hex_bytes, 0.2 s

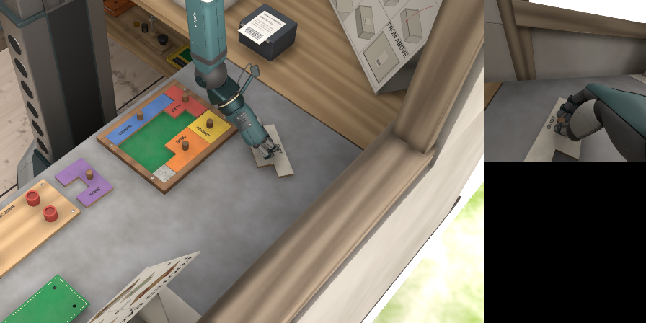R 159 1280 1008, 54 82 16, 26 2 -97, 10, tips 14 34 124, 24 58 126, 6 60 125. Base. Camera 1311, 6 80 60, 100 -7 0

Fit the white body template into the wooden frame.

7F17FF81B7F6814812EE27FB7D580E807812809800800800800800800
